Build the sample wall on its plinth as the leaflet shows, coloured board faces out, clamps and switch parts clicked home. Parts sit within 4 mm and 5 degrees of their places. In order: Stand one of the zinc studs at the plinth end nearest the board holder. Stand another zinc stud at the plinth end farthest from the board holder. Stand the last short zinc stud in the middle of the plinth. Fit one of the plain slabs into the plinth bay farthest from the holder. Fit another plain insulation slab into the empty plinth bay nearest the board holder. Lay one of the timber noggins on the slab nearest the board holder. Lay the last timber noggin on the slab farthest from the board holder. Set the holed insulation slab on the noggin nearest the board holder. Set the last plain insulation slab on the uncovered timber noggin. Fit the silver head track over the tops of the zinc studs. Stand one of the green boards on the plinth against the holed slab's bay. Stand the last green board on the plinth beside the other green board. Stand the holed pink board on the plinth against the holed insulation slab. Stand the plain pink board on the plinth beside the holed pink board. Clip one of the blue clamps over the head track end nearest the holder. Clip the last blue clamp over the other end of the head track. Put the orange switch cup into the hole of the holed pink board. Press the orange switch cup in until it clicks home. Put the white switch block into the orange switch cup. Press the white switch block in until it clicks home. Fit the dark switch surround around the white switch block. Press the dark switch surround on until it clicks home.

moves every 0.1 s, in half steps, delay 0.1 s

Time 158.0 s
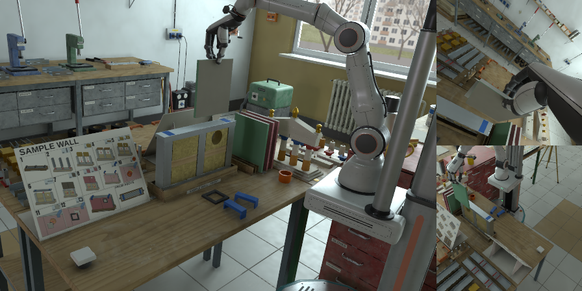C521 R501563647500600500429500571007t522553677i534582678m509581678r486561579l469559572e614521574

R503600483
R501598487
R502602491
R503600493
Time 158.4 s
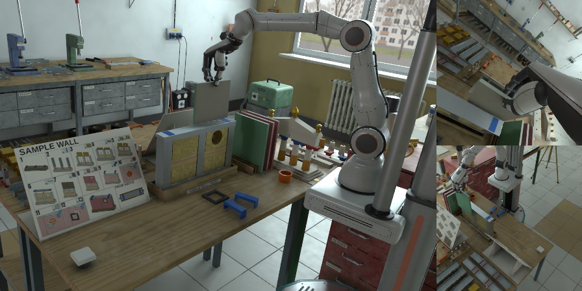C521 R501586644500600500429500570007t522553677i534582678m509581678r486561579l469559572e617519571

R503596495
R502586498
R502570500
R504546499
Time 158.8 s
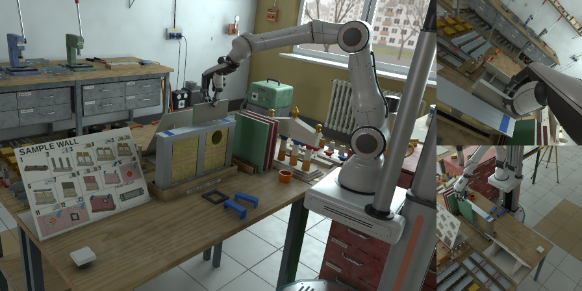C521 R501607643500600500429500570007t522553677i534582678m509581678r486561579l469559572e616520572

R504518499
hold
hold
hold
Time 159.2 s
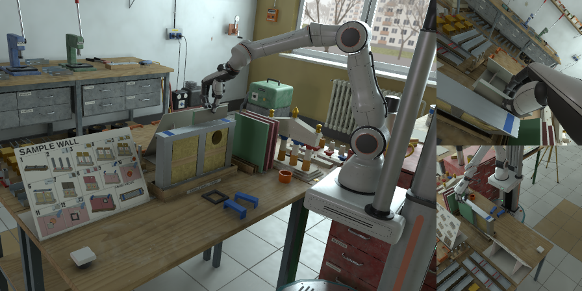C521 R501612643500600500429500570007t522553677i534582678m509581678r486561579l469559572e615520572

hold
hold
hold
R504494501
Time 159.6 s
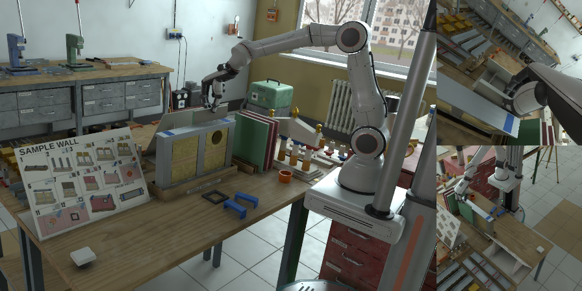C521 R501612643500600500429500570007t522553677i534582678m509581678r486561579l469559572e615520572

hold
hold
hold
R502498500
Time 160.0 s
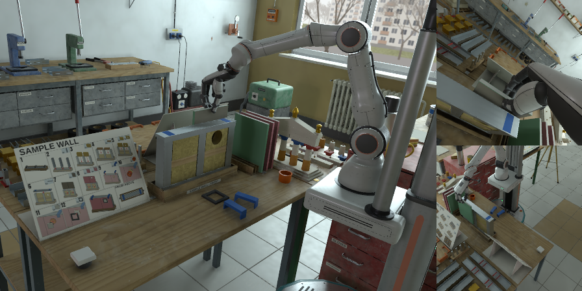C521 R501612643500600500429500571007t522553677i534582678m509581678r486561579l469559572e615520572

R500502500
R500508498
R499510496
R499510496500498500500
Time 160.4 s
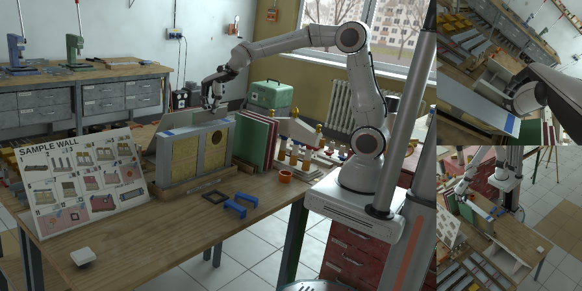C521 R500614643500600500429500571007t522553677i534582678m509581678r486561579l469559572e614520573

R500508498
R502504500
R502498500
R502496500502500502500t502523492
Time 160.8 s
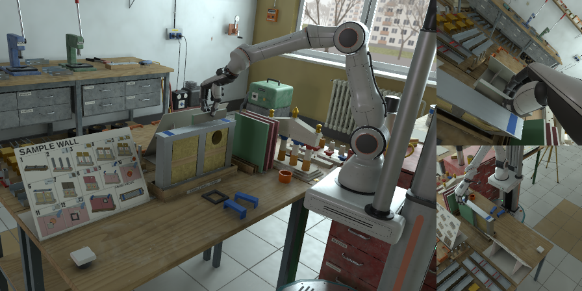C521 R500616643500600500428500570007t522553677i534582678m509581678r486561579l469559572e613521573

hold
hold
hold
hold
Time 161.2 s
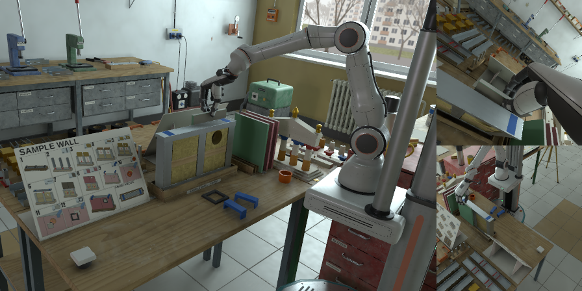C521 R500616643499600501428499570007t521553677i534581678m509581678r486561579l469559572e613521573

R502498500
R502502500
R502504498498498500500
R503500497
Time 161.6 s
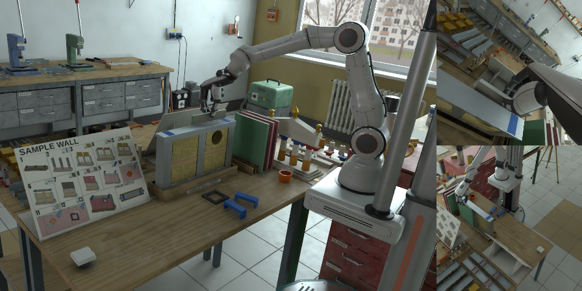C521 R500617643499600500428499570007t521553677i534581678m509581678r486561579l469559572e613521573

R509498494500500500500
R514498489
R510500492
R505500497
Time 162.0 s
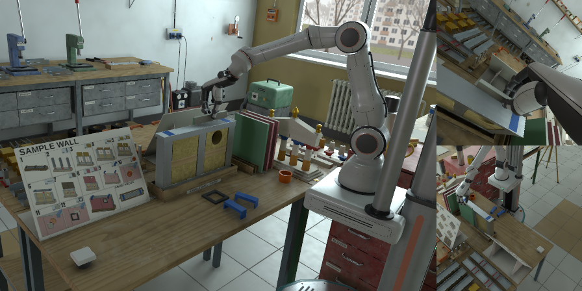C521 R501618641500600500428500569007t521553677i534581678m509581678r486561579l469559572e614520572

R502502500
R502502500500500502500
hold
R504496499
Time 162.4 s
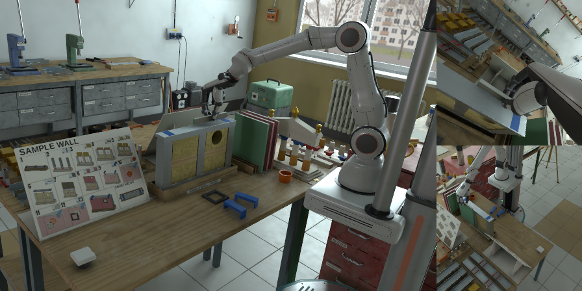C521 R501619641499600500428499569007t521553677i534581678m509581678r486561579l469559572e614520572

hold
hold
hold
hold
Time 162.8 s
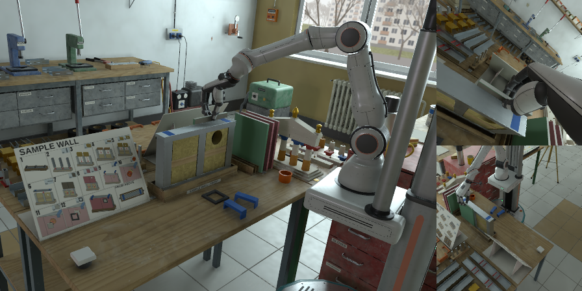C521 R501619641499600500428499569007t521553677i534581678m509581678r486561579l469559572e614520572

hold
R502498500t501512496i499494498m500493497
Rt500499500i500499500m500499500
Ri500501500m500501500
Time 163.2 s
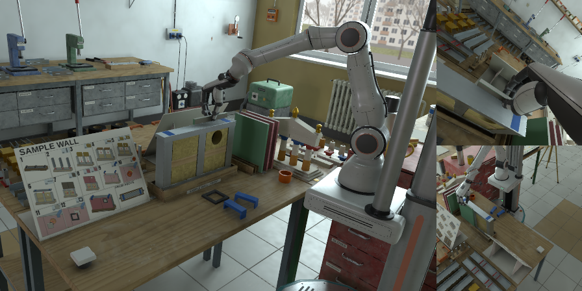C521 R501620641499600500428499569008t521553677i534582678m509581678r486561579l469559572e614520572

hold
Rt500501500r500500501l500500501
R504500499t500499500i500499500m500499500r500499502l500499502
Rm500499500r500497508l501497508
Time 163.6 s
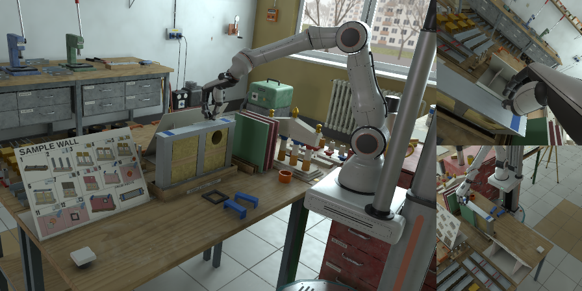C521 R501619641499600500428499569009t521552677i534582678m509582678r486561580l469559573e614520572

Rt500500499r500498505l501498505
Rr500498509l501497505
Rr500499507l501498504
Rr500499507
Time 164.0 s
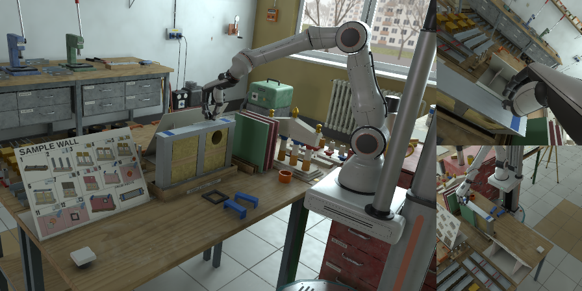C521 R501619641499600500428499569008t521552676i534581678m509581678r486558589l469555579e614520572

R508482500502496500500t500495500i500505500m500505500r500500503
R516454501502490500500l501501502
R527436500500482500500r500500501
R535440503500472500500l500501502
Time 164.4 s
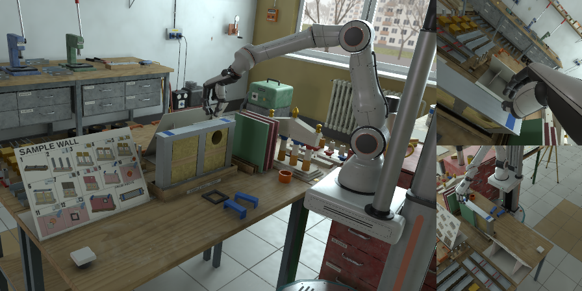C521 R504613641499600501424498565017t521548676i534585678m509586678r486558593l470555583e617519571

R538452506502466498500
R537462511501464496500
R534474513499464496500
R530482516497462495500
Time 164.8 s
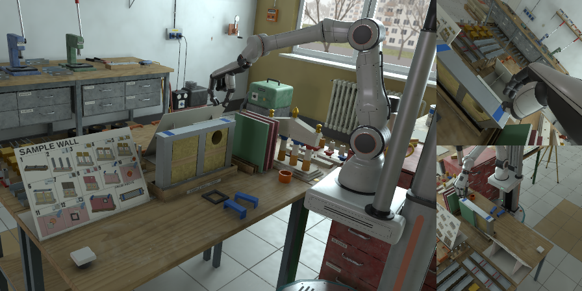C521 R511604643500600503410499544018t521547676i534586678m509586678r486558594l470555584e624517570

R526490517495464495500
R522492518495464495500
R522494518495464497500
R523496520496464499500
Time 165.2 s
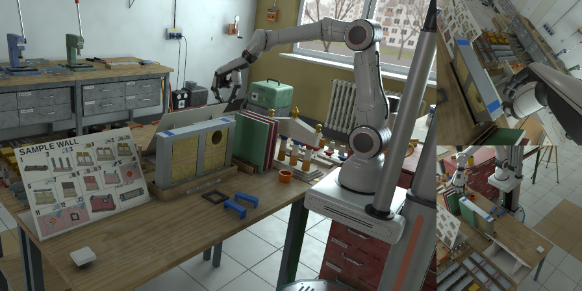C521 R516601646503600502402503517018t521547676i534586678m509586678r486558594l470555584e623518574

R527496523496464501500
R532498526497464503500
R541502530496464501500
R553506536498464500500
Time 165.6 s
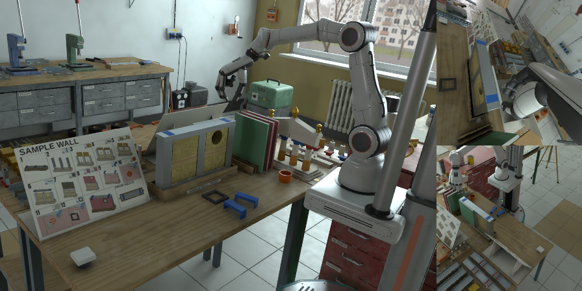C521 R522601652501600501401501489018t521547676i534586678m509586678r486558594l470555584e620521581

R559512538500464500500
R563518538500464498500
R561524536498464498500
R558526535498464498500
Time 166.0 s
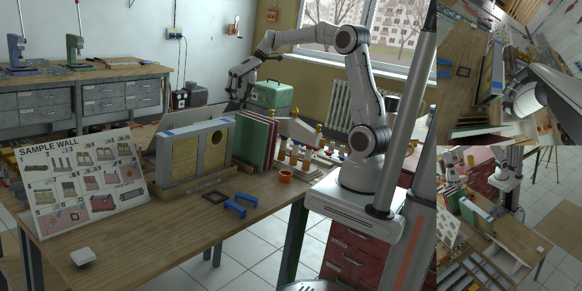C521 R534604660500600502407501462018t521547676i534586678m509586678r486558594l470555584e619524589

R556530533498464498500
R551532530498464498500
R547538527498466498500
R540544522498470498500
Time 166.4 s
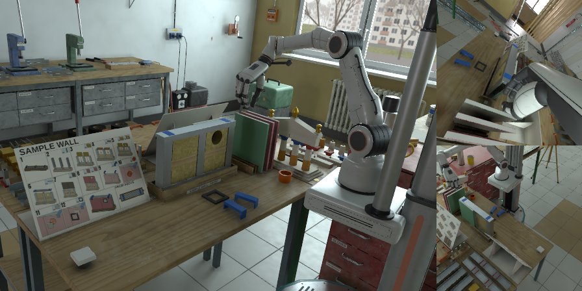C521 R545610667498600501421499438018t521547676i534586678m509586678r486558594l470555584e618530600

R528538515498480498500
R513520505497492497500
hold
hold
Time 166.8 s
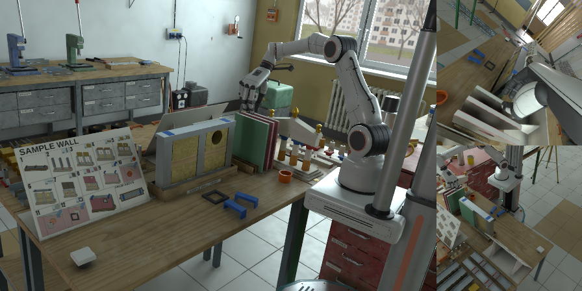C521 R550616670498600499429499429018t521547676i534586678m509586678r486558594l470555584e617535607

hold
R502500498500500500500
hold
hold
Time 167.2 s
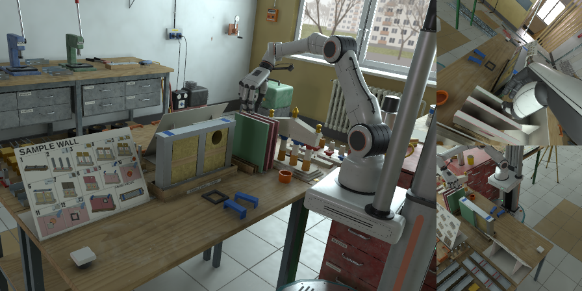C521 R550617670499600499429499429018t521547676i534586678m509586678r486558594l470555584e616535607

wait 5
R500522498
R500544498502500500500
R500550500
R502538500
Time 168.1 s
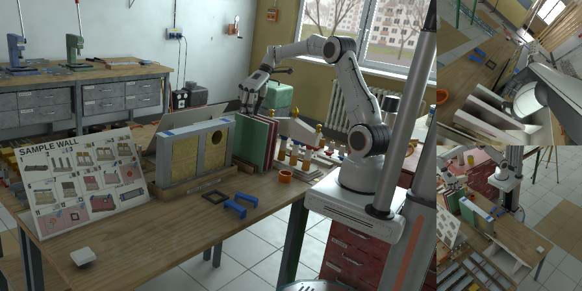C521 R550622670499600500429499429018t521547676i534586678m509586678r486558594l470555584e616536607

R502522498
hold
hold
hold
